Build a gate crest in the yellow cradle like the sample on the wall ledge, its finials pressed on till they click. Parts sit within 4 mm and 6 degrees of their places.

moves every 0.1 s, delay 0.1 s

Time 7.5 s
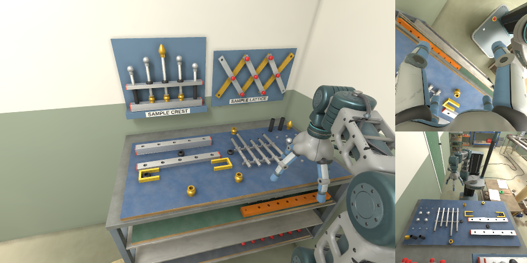C532 R588609354500600500401500484161t500407658i593500658m500593658r407500658e571555285 E491533

hold
R500497500
R500490500e500491500
R500482500e500482500
R500476500e500477500
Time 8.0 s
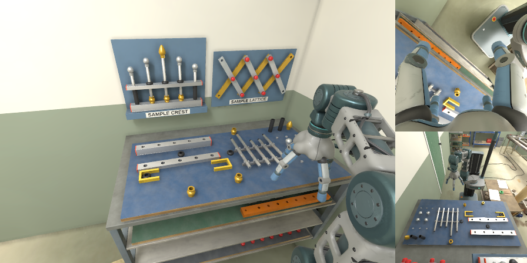C532 R588608354500600500401500484161t500407658i593500658m500593658r407500658e571556285 E491533

R500475500e500478501
R500478500e500479500
R500484500e500479499
R500492500e500486499
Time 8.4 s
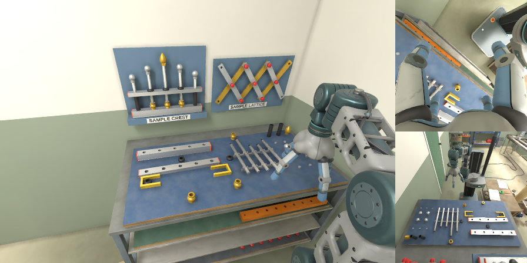C532 R588607354500600500401500484161t500407658i593500658m500593658r407500658e571556285 E491533

hold
hold
hold
hold
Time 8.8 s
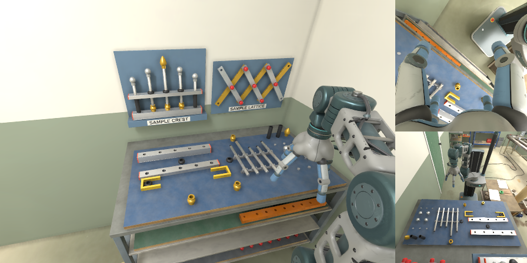C532 R588609354500600500401500484161t500407658i593500658m500593658r407500658e571555285 E491533

B501500500
B508500502
B522500504
B537500507
B549500510
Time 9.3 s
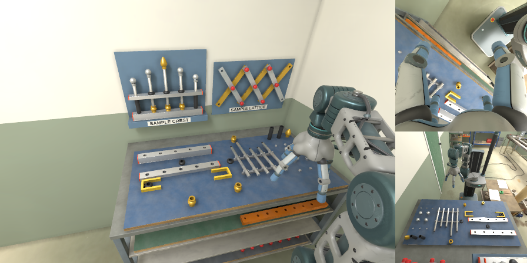C532 R588608355500600501401500485161t500407658i593500658m500593658r407500658e571555286 E491533

B554501511
B554501511
B549501509
B540500506
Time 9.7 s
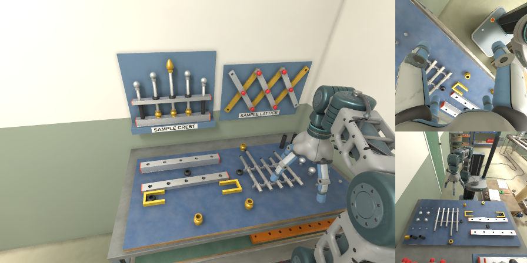C532 R588609354500600500401500484161t500407658i593500658m500593658r407500658e571555285 E491533

B527500504
hold
hold
hold
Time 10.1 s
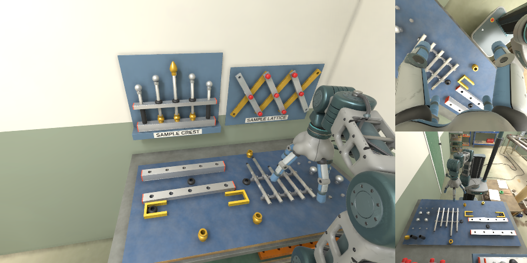C533 R588609354500600500401500484161t500407658i593500658m500593658r407500658e572555284 E491533

hold
hold
hold
hold
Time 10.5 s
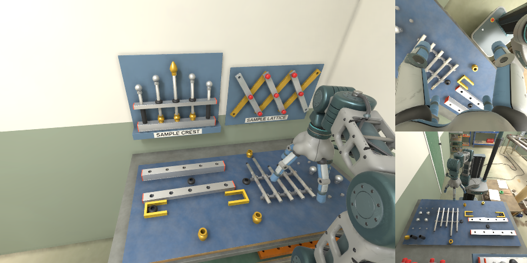C532 R588609354500600500401500484161t500407658i593500658m500593658r407500658e571555285 E491533

hold
E498501
E483511
E459526
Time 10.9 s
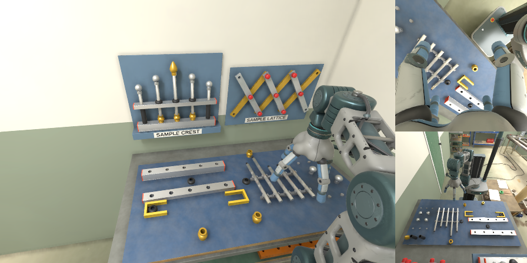C532 R587609354500600500401500484161t500407658i593500658m500593658r407500658e571555285 E491533

E440539
E440539
E459527
hold
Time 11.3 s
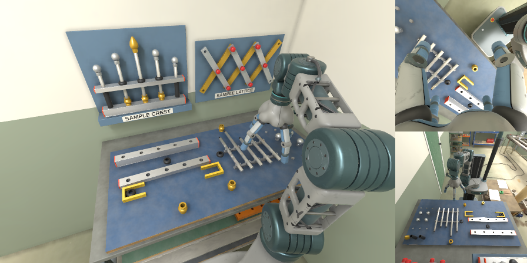C540 R560606370500600500406500465161t500407658i593500658m500593658r407500658e558552299 E479540

hold
hold
hold
hold
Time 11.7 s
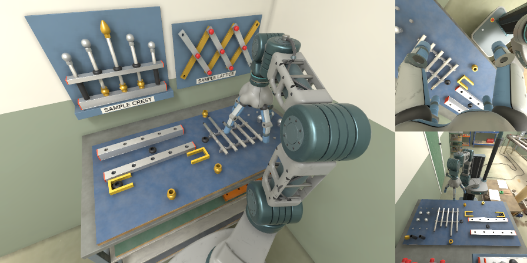C543 R550605374500600500409500458161t500407658i593500658m500593658r407500658e553551303 E475543

hold
R495499501t500507500i493500500m500493500r507500500
R489499503t500512500i488500500m500488500r512500500
R480503505t500511500
R471508505t500511499i489500499m500489499r511500499
R461513503t500511500i489500500m500489500r511500500
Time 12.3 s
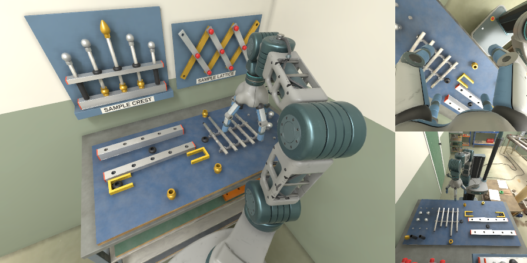C543 R545605375500600500409500458147t500417658i583500658m500583658r417500658e552550304 E475543

R454515502500498499500t500511500i489500500m500489500r511500500
R450517500499495497500t500512500i488500500m500488500r512500500
R449518497498492495500t500512500i489500500m500489500r511500500
R449519495498489494500t500510500i489500500m500489500r511500500
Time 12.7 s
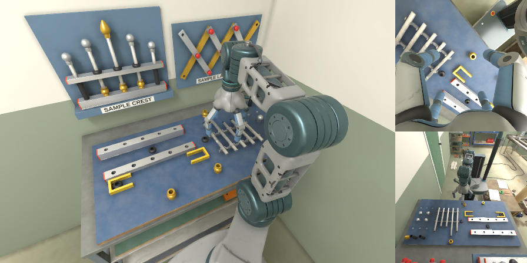C543 R527611376502600499411501455122t500430658i571500658m500571658r429500658e547550309 E475543

R449520493498487494500t500505500i496500500m500496500r504500500
R449520491498485494500t500503500i496500500m500496500r504500500
R448519490498484495500t500503500i496500500m500497500r504500500
R448519490499483496500t500510499i486500499m500486499r514500499
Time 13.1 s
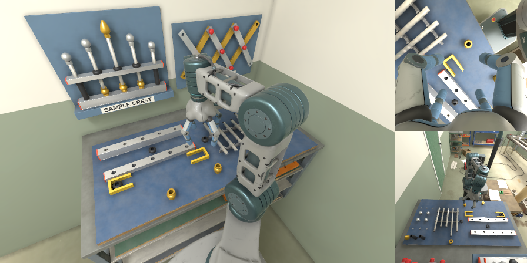C543 R503621373512599497423508437104t500440658i562500658m500562658r438500658e532551318 E475543

R449519489500483497500t500503500i496500500m500496500r504500500
R449518488501483498500t500498500i501500500m500500499r499500500
R449517488501482498500i505500500m500505500r495500500
R449517488503482499500
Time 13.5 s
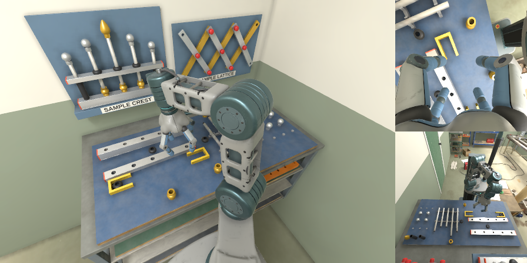C543 R484628369517599500439511422093t500444657i556500658m500556657r444500658e523552321 E475543

R448517488504482501500
R449516488506483502500
R449515489507484502500
R448515489508485503500
